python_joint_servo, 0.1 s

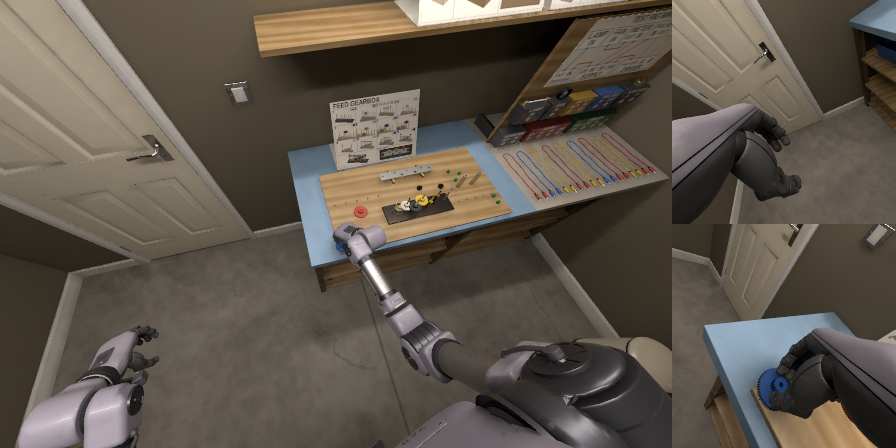R joints 6 -2 86 10 -56 -18, 513 -229 34, 0 1 -100, 96 26 0, 24, tips 15 27 125, 22 66 125, 5 66 126, -11 40 66, -27 38 60. L joints -9 36 122 26 -72 19, 441 389 207, 0 0 -100, -100 0 0, 44, tips 15 -18 124, 23 -76 126, 5 -76 125, -13 -76 122, -34 -77 109. Torso joints 797. Base. Head -29 62. Camera 216 -32 871, 41 -23 -88, -49 -87 0
right.servo_j([0.102, -0.029, 1.503, 0.172, -0.985, -0.320])
right.gripper.move(0.024)
right.move_thumb(0.015, 0.027, 0.125)
right.move_index(0.022, 0.066, 0.125)
right.move_middle(0.005, 0.066, 0.126)
right.move_ring(-0.011, 0.040, 0.066)
right.move_little(-0.027, 0.038, 0.060)
left.servo_j([-0.151, 0.633, 2.130, 0.447, -1.260, 0.335])
left.gripper.move(0.044)
left.move_thumb(0.015, -0.018, 0.124)
left.move_index(0.023, -0.076, 0.126)
left.move_middle(0.005, -0.076, 0.125)
left.move_ring(-0.013, -0.076, 0.122)
left.move_little(-0.034, -0.077, 0.109)
torso.move(0.797)
base.move(0.000, 0.000, 0.000)
head.move(-0.512, 1.081)

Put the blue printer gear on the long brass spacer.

right.servo_j([0.100, -0.033, 1.496, 0.163, -0.973, -0.311])
right.gripper.move(0.005)
right.move_thumb(0.015, 0.032, 0.125)
right.move_index(0.022, 0.061, 0.126)
right.move_middle(0.005, 0.063, 0.125)
right.move_ring(-0.012, 0.040, 0.066)
left.servo_j([-0.151, 0.635, 2.131, 0.449, -1.260, 0.336])
left.move_thumb(0.014, -0.017, 0.124)
left.move_index(0.024, -0.076, 0.126)
left.move_ring(-0.014, -0.076, 0.122)
left.move_little(-0.035, -0.077, 0.109)
head.move(-0.510, 1.079)
